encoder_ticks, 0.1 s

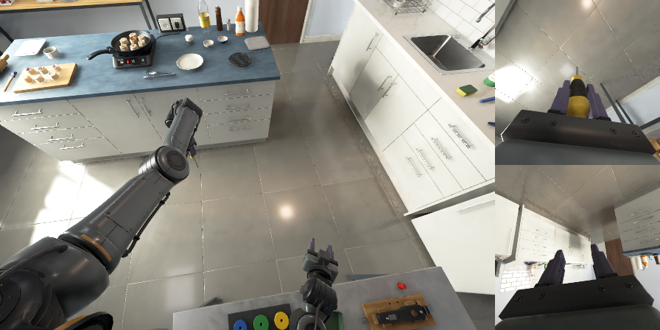R joints -22 9 -27 117 31 -43 -11, 422 -155 212, 75 0 -66, -7 99 -8, 50. L joints 57 10 52 29 75 -51 52, 542 513 193, -2 -2 -100, -30 -95 2, 30. Torso joints 696. Base. Camera 218 31 962, 44 24 -87, 48 -88 0
1794,2146,1746,3375,2401,1561,1921,50,2698,2162,2642,2378,2907,1462,2634,30,696,0,0,2048

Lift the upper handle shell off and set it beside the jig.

1783,2148,1856,3384,2325,1458,2036,50,2699,2163,2642,2378,2907,1462,2635,0,696,0,0,2048
